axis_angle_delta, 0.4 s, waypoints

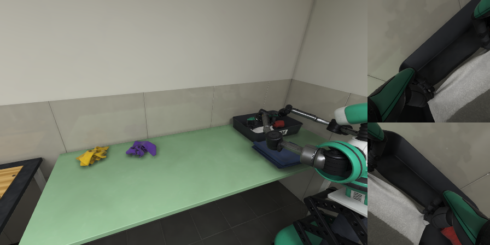R 757 -124 63, 3 0 -100, 100 7 3, 0, tips 14 41 124, 22 52 126, 4 51 125, -12 47 122, -28 49 109. L 759 78 63, 3 0 -100, -100 8 -3, 0, tips 14 -40 124, 23 -52 126, 3 -51 125, -13 -47 121, -28 -49 109. Base. Camera -262 1112 774, 83 -32 -45, -36 -93 1

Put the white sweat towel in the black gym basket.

right position: 2.9 0.1 -2.5; rotation: 0.20 0.98 0.00 0.5; thumb: 0.6 3.6 -2.0; index: -0.4 -2.3 -1.1; middle: 0.0 -1.0 -0.6; ring: 0.0 0.1 0.0; little: 0.0 0.0 0.0
left position: 2.7 0.0 -2.4; rotation: 0.20 0.98 0.00 0.5; thumb: 0.6 -3.5 -1.9; index: -0.4 2.2 -1.0; middle: 0.2 1.0 -0.5; ring: 0.0 0.0 0.0
base: 0.0 0.0 0.0
